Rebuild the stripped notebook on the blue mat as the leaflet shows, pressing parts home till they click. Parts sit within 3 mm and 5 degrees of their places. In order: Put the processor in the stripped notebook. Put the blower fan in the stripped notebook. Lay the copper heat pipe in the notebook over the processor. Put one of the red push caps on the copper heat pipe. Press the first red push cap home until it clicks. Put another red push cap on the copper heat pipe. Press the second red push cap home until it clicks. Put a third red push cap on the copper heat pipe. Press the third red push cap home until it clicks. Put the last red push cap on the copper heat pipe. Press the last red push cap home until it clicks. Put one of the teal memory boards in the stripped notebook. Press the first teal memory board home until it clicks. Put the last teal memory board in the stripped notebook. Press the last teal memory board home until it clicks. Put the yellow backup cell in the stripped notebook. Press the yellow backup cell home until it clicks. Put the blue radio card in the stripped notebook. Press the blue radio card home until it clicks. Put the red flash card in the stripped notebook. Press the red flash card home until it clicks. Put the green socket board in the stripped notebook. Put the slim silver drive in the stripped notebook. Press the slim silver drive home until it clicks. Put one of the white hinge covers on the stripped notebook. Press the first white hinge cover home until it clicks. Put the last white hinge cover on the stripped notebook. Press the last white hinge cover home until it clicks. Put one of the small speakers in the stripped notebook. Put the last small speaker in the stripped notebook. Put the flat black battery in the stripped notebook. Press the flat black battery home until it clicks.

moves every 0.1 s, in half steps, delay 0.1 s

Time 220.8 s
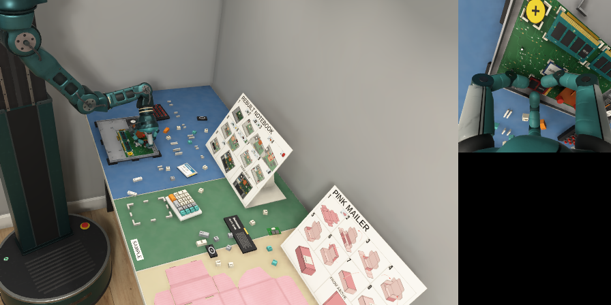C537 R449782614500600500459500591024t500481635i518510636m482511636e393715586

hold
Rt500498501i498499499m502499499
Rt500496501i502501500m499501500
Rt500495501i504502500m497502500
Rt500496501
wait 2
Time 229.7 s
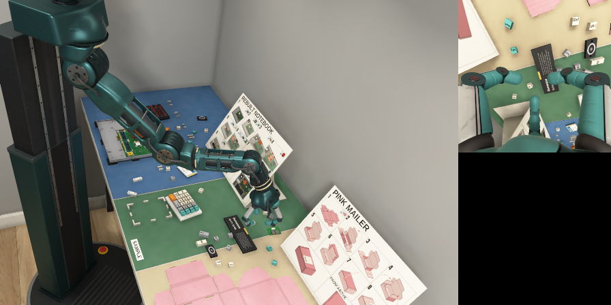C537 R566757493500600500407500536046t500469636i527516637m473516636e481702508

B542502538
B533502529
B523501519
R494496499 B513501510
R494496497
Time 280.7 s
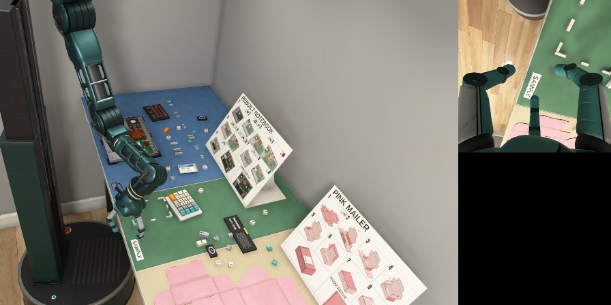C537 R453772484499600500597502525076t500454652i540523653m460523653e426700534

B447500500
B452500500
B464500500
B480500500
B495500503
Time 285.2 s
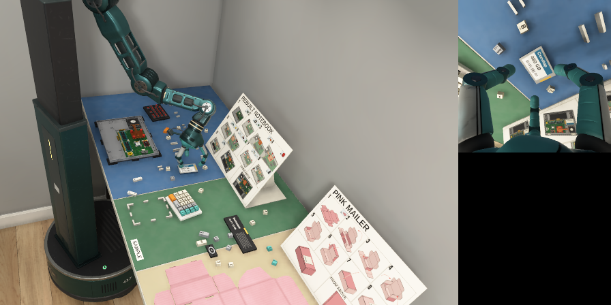C537 R498771580500600499568501574076t500454652i540523653m460523653e448700608

hold
hold
R497500499
R496504500
R495510498502500499500
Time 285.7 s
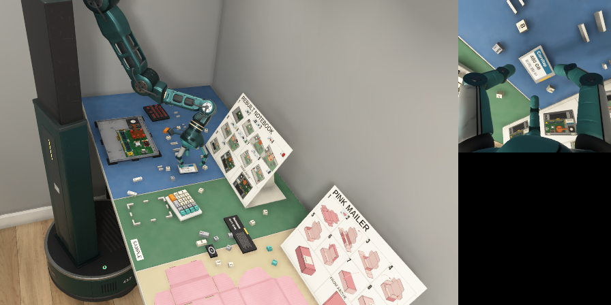C537 R498771580500600499568501574076t500454652i540523653m460523653e448700608

R497510499
R497508499
R500508500
R500508500
R500506500
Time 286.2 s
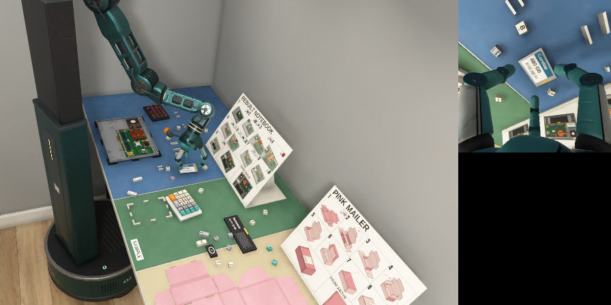C537 R498774580500600500568500574076t500454652i540523653m460523653e447701607

hold
hold
hold
R500516500
R500532500
R500534500
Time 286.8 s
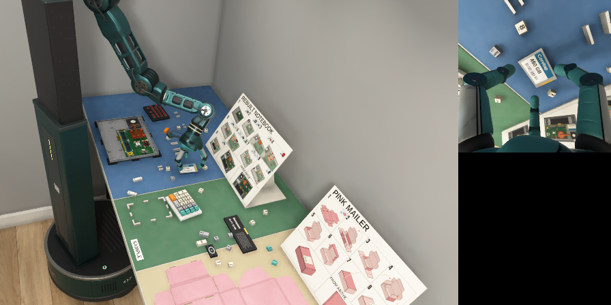C537 R498776580500600500568500574076t500454652i540523653m460523653e448700607

R500526500
R502516499499498498500
hold
R498502501
hold
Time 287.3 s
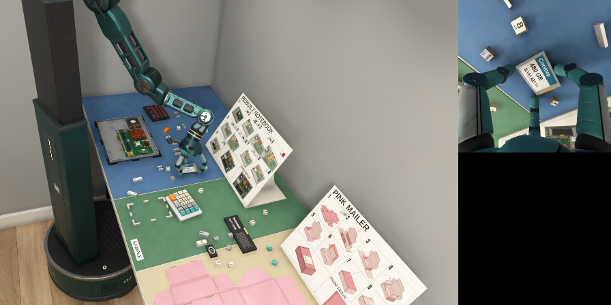C537 R498782580501600500567500574076t500454652i540523653m460523653e450699607

hold
hold
Rt500506500i495497500m505497500
R500500500t500511500i490494500m510494500
Rt500512500i489494500m511494500
Rt500511500i500500499m511494500
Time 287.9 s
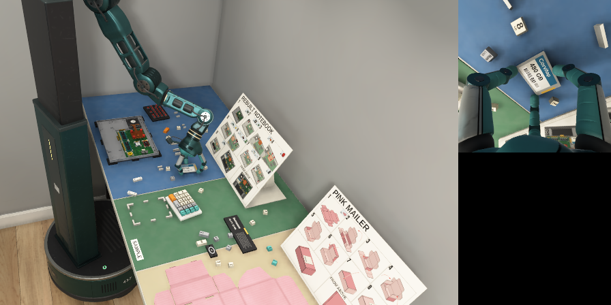C537 R498782580501600500567500574067t500460653i538522653m464521653e450699607

Rt500502499i494496498m504497498
Rt500501498i491495497m506497497
Rt500504498i488493498m508496497
Rt500507499i487492498m510494498
Rt500507499i486492497m511494497
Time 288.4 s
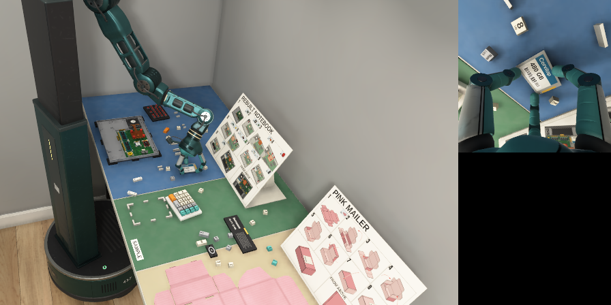C537 R498781580501600500567500574060t500465652i536521652m468519652e450699607

Rt500507498i486492497m511493497
Rt500507498i485491496m511493496
R498502501t500508498i483490496m512493496
R498500501t500508498i482489495m512493496
R499496503i481489495
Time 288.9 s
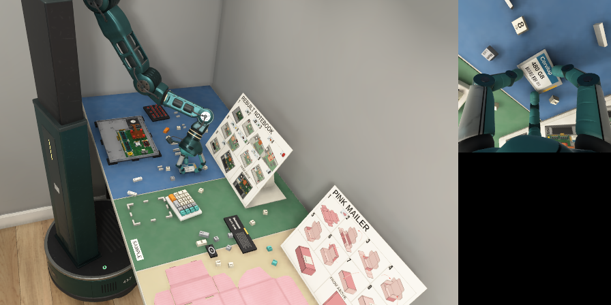C537 R498781580501600500567499574053t500470651i537521653m472516652e450699607

R499492503
R500488500
R500488500
R500490500
hold
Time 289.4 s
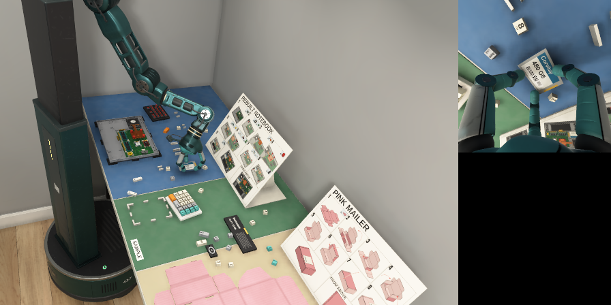C537 R498779580501600500567500574051t500472651i538522653m475515651e448700607

R500498500
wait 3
R500492500
R500482500
R498476501
R498470501500502500500
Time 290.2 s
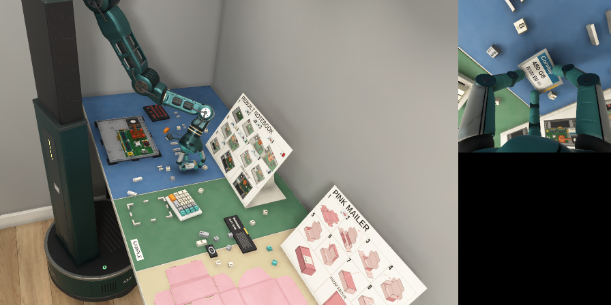C537 R498776580501600500567500574051t500472651i538522653m475515651e448700607

R497452503500506500500
R499436512499508498500
R517440527496510482500
R535456548495510465500
R536478574501516458500
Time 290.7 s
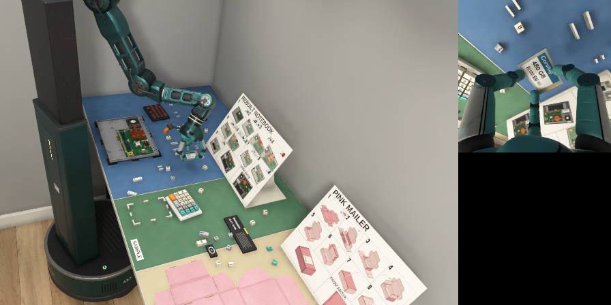C537 R499764583506600498571497570051t500472651i538522653m475515651e444703609

R526496596507524457500
R518502606516530462500
R510502608522534466500
R501500607527536472500
R493500604532540479500
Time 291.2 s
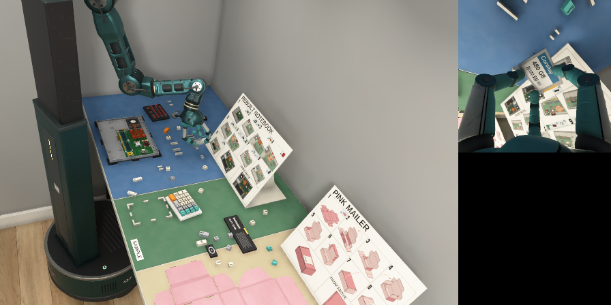C537 R507761607540591499579466551051t500472651i538522653m475515651e432707616

R484500604536542488500
R473500605539542493500
R461500602538542502500
R452498597535540510500
R445498591532538516500
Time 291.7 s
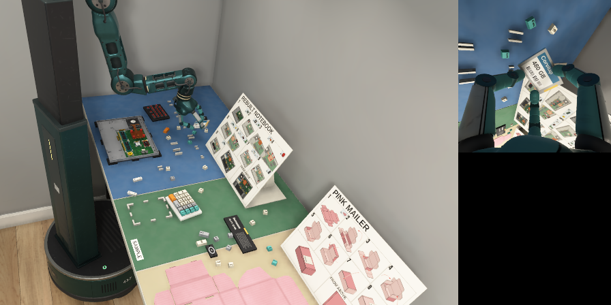C537 R501761635551586508585448506051t500472651i538522653m475515651e422710619

R436500586530534522500
R428500579524530524500
R423500573520528528500
R418500566514524531500
R413500560510520531500
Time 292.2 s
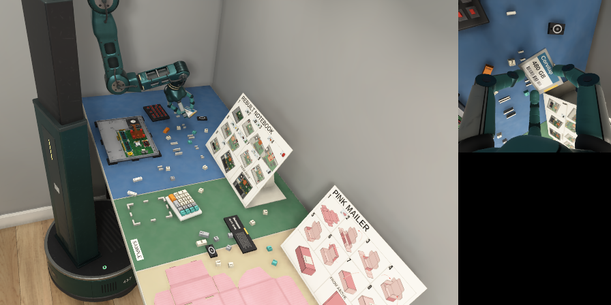C537 R484760657538592514589468469051t500472651i538522653m475515651e417710620

R407502551503518531500
R404506544497514532500
R402512532490510531500
R403520523486506531500
R412532525485510525500
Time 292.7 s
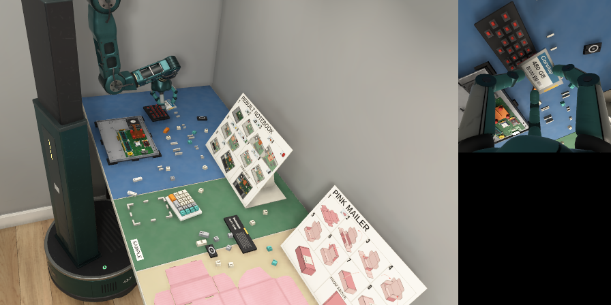C537 R458762669513599509589492455051t500472651i538522653m475515651e412711619

R431538532488514517500
R454536534495516509500
R475528531499514503500
R487516519501510502500
R497504508
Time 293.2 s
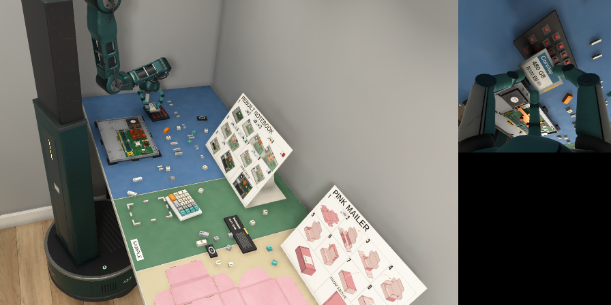C537 R442770677500600499584499445051t500472651i538522653m475515651e411711620

hold
hold
B499500500
B492500499
B479500497
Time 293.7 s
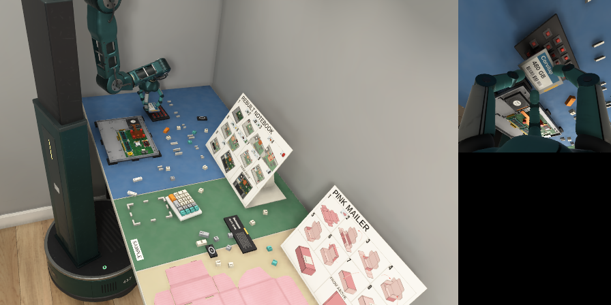C537 R441771678500600500583500444051t500472651i538522653m475515651e411711620

B464500495
B452500494
B443500492
R493496494501500497500 B440500491
B441500491
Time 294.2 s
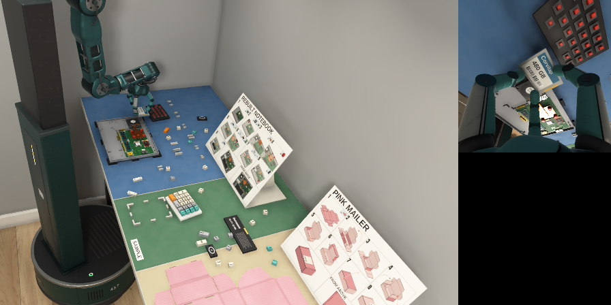C537 R428771664500600500581500442051t500472651i538522653m475515651e397711606

B446500491
B455500492
B467500494
B482500497
hold
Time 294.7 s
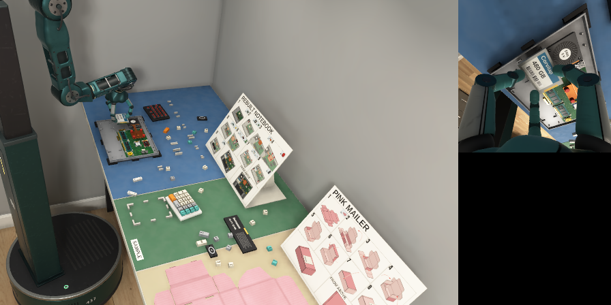C537 R410771645501600500580500440051t500472651i538522653m475515651e377711589

hold
hold
hold
hold
hold
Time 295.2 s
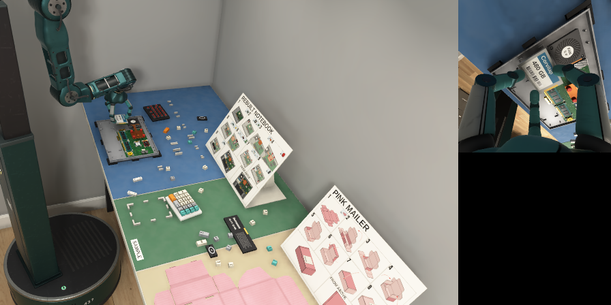C537 R410771645500600500580500439051t500472651i538522653m475514651e376711588

R499504498
R503510501
R503510501
R501508502
R497508499
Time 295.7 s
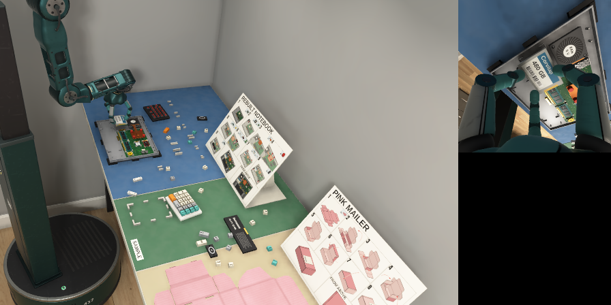C537 R410772644500600500580500439051t500472651i538522653m475514651e376711588

R497506499
R499506498
hold
hold
hold
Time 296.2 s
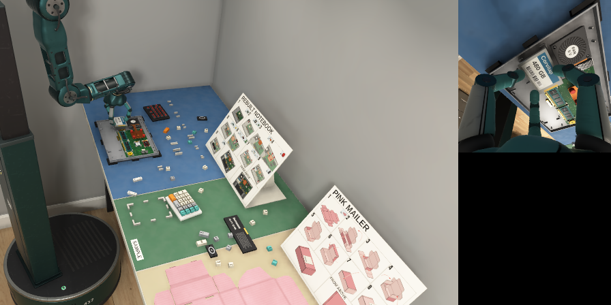C537 R409774644500600500580500439051t500472651i538522653m475514651e376711588

hold
hold
R499506503
R500510504
R502510504
